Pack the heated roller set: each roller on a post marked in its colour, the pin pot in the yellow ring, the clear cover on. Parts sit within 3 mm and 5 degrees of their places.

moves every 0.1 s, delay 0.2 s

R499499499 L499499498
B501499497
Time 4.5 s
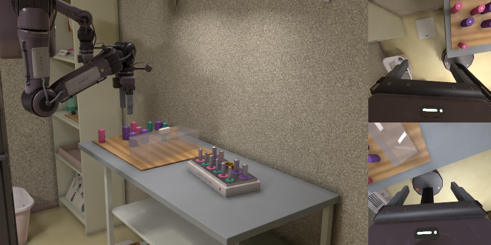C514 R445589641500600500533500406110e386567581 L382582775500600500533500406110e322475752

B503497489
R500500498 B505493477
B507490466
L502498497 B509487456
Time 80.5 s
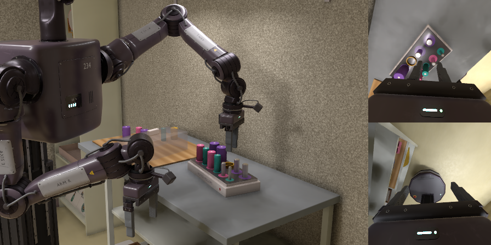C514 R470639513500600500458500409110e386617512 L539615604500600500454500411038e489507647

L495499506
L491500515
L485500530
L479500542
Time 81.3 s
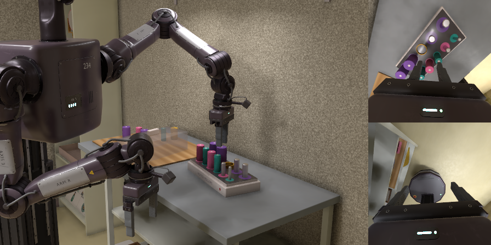C514 R470639514500600500458500409110e386617512 L530616625500600499454499411038e474512666

L475500546e468484510
L474500549e469480504
L473501551e471479500
L473502552
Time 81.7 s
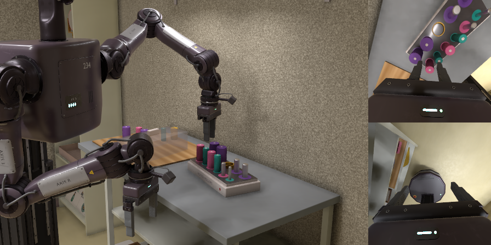C514 R470639513500600500458500409110e386617512 L520616645500600499453499412038e459506672

L474501551
L474501550
L474501550
L474501549
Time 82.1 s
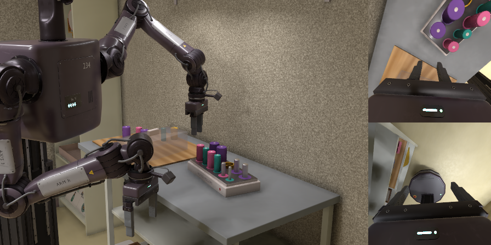C514 R470639513500600500458500409110e386617512 L508617667500600499454500411038e448499671

L475501549
L474501549
L474501550
L475500550
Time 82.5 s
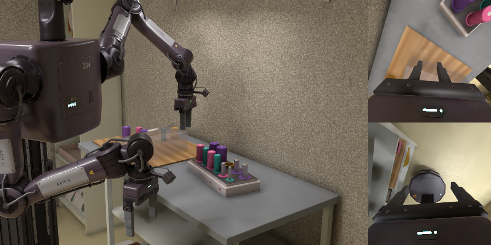C514 R470639513500600500458500409110e386617512 L498618689500600499454500411038e442497670

L475501550
L474501549
L474501549
L475502549
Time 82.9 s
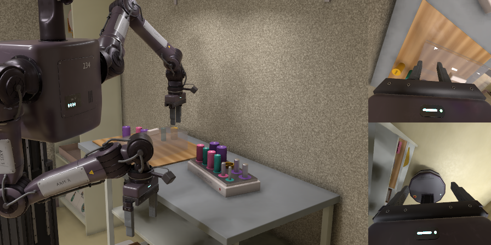C514 R470639513500600500458500409110e386617512 L487619712500600499454500411038e442499672

L477508545
L480516538
L487519524
L494518510
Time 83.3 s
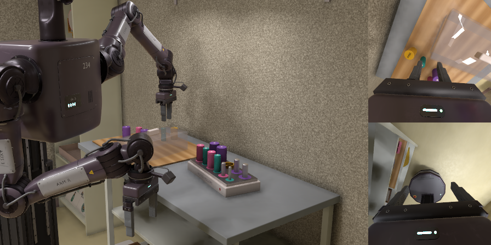C514 R470639513500600500458500409110e386617512 L476622732500600499454499411038e443508677

L498511501
hold
hold
L499499500
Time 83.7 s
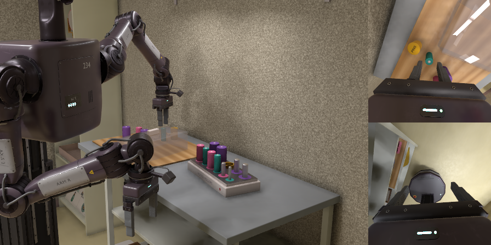C514 R470639513500600500458500409110e386617512 L474629737500600500453500411038e444512679

hold
L499506500
L499515501500500500487
L499519501
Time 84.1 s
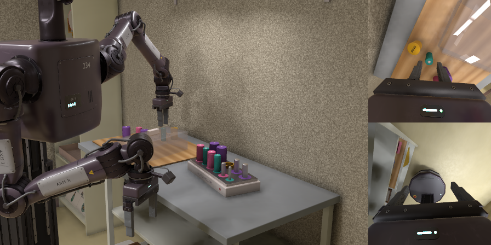C514 R470639513500600500458500409110e386617512 L474629737500600500454500411038e445513679

L499517500
L499511499
hold
hold
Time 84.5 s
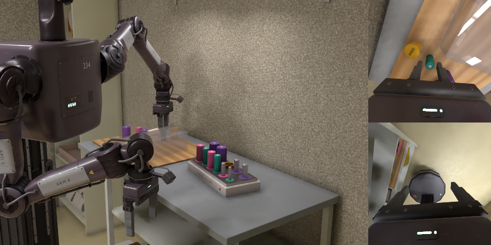C514 R470639513500600500458500409110e386617512 L474637737500600500454500411025e446518681

L499498500500500500488
L499499500
hold
L499493499
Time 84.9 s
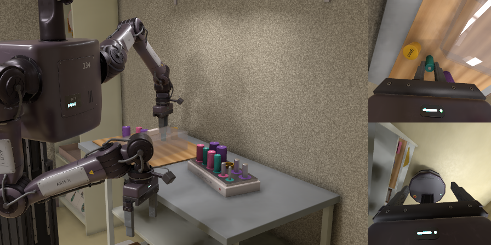C514 R470639513500600500458500409110e386617512 L474638737500600500454500411022e447518681

L499485499
L498471499
L498457498
L501453489e494468485
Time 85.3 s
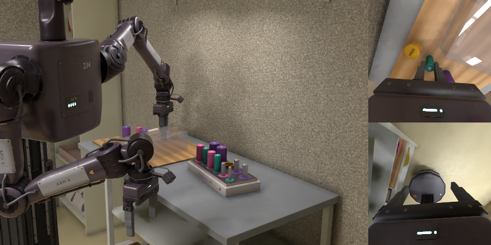C514 R470639513500600500458500409110e386617512 L474633737500600500453499411022e445514679

L505458476e494466482
L499499499500500500500e501502501
hold
hold
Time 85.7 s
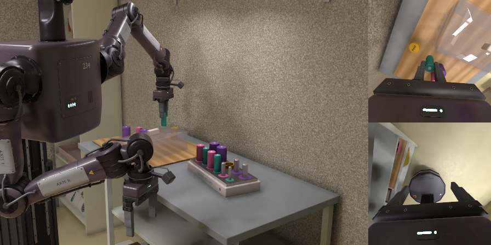C514 R470639513500600500458500409110e386617512 L476616732500600501454501411022e443504675

hold
hold
hold
hold
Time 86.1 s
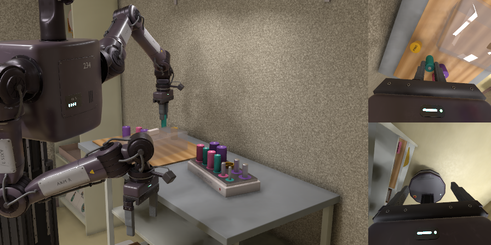C514 R470639514500600500458500409110e386617512 L475621736500600500454500411022e443506676

Re502500508
hold
Re501499508 L499497500
R498501497 L499489498
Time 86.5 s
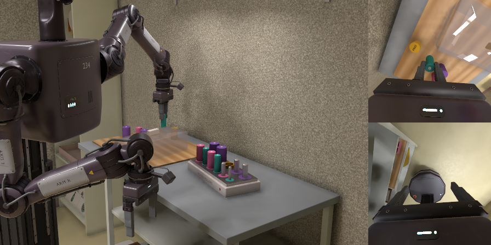C514 R470639513500600500458500409110e386617514 L475621735500600500454500411022e443506676

R498502496 L502481491
R498502494 L507475478
R498503493 L513475466
R498504492e500500503 L517483456
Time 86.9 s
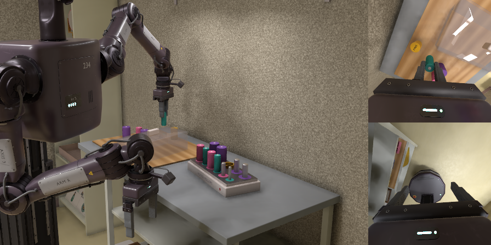C514 R470640512500600500458500409110e386617515 L476615733500600500454500411022e441500673

R498504492e500500505 L520492451
R498503493e500500505 L521498450
R498503493e500499504 L521500450
R498503494e501499504 L520499449
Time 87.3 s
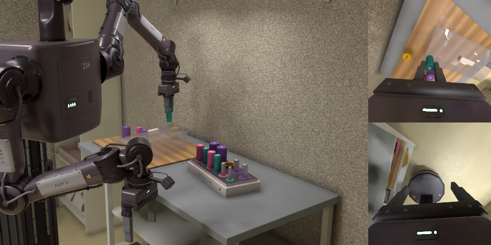C514 R470642509500600500458500409110e385617517 L484609714500600500454500411022e439493667

R498502495e501499504 L520499449
R498501497e502500505 L520499450
R499500498e502500504 L520499450
L520500450
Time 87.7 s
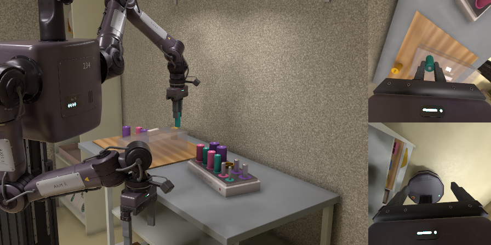C514 R469643507500600500458500409110e386616519 L494609691500600500454500411022e439491665

L521500450
L521499449e517505502
L520499449e521506501
L520499450
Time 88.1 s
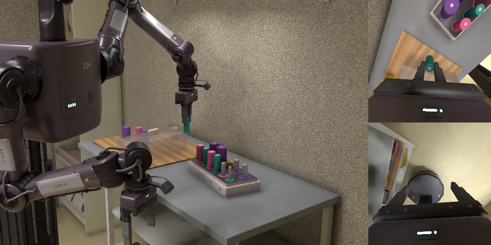C514 R469643507500600500458500409110e386616520 L504610670500600500454500411022e444492666

L520499450
L520499450
L520500449
L521500449e537513492
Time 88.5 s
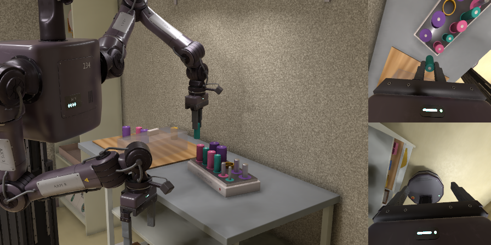C514 R470643506500600500458500409110e386616520 L513609647500600500454500411022e455497667

L521499449e538508484
L521498449e537505477
L521498449e536501471
L521498449
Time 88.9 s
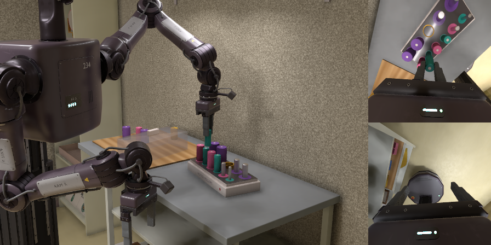C514 R470643507500600500458500409110e386616520 L523610625499600500454500411022e472501660

L520499449
L519501451
L516503458e526511472
L510505471e520517485
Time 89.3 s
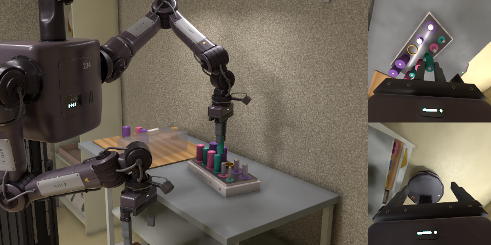C514 R470643506500600500458500409110e386616520 L532610604499600500454500411022e486500644

L505505485e512514494
hold
L499499499
hold
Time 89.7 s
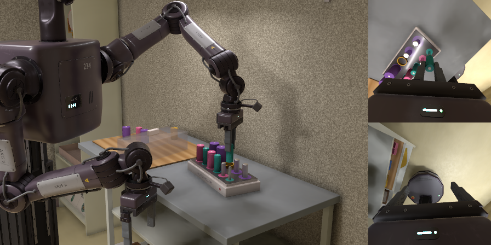C514 R470643506500600500458500409110e386617520 L537612593500600500454500411022e491506641

hold
hold
hold
R498499500
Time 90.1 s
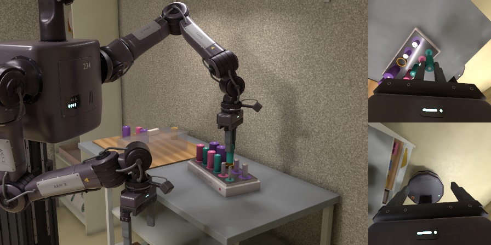C514 R469643506500600500458500409110e386617520 L537612593500600500454500411022e491506640

hold
hold
hold
R499500499 L499504500
L499508501
